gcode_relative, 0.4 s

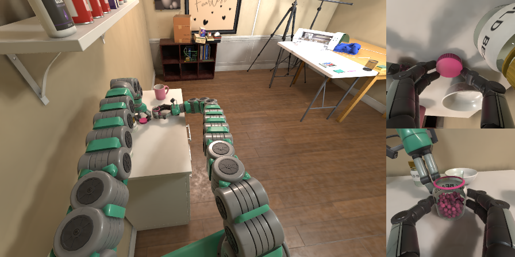R 889 -100 32, 24 95 -17, 97 -25 0, 56, tips 0 -37 146, 12 35 147, -12 36 147. L 877 5 20, 26 -3 -97, 12 99 0, 40, tips 0 27 145, 12 -33 146, -12 -28 146. Camera 28 -28 677, 68 -25 -68, -34 -94 0

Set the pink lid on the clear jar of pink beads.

T1 G91 G1 X0.0 Y0.0 Z0.0 A0.0 B0.0 C0.0 S37.1
T1 M100 (thumb) 0.0 37.4 -12.5
T1 M100 (index) 0.0 -24.0 -7.0
T1 M100 (middle) 0.0 -28.4 -7.2
T2 G91 G1 X0.1 Y0.5 Z1.0 A0.0 B0.0 C0.0 S26.2
T2 M100 (thumb) 0.0 11.0 6.4
T2 M100 (index) 0.0 -9.1 2.9
T2 M100 (middle) 0.0 -9.1 2.9
